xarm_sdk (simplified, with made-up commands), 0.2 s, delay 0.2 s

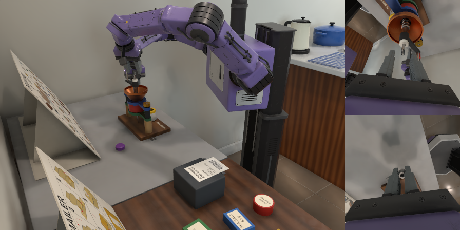R 470 -207 95, 1 0 -100, -99 -14 -1, 15. L 473 -9 264, -18 -46 -87, 92 -38 1, 37. Base. Camera 489 1142 613, -13 -89 -44, -99 16 -2
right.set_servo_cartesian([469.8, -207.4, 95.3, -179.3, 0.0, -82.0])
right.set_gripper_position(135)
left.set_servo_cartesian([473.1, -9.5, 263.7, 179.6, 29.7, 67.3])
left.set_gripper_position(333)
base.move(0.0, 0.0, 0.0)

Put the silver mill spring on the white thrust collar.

right.set_servo_cartesian([469.9, -177.4, 210.7, -179.6, 0.0, -82.0])
right.set_gripper_position(4)
left.set_servo_cartesian([505.7, 69.0, 291.9, 179.4, 22.8, 49.3])
left.set_gripper_position(387)
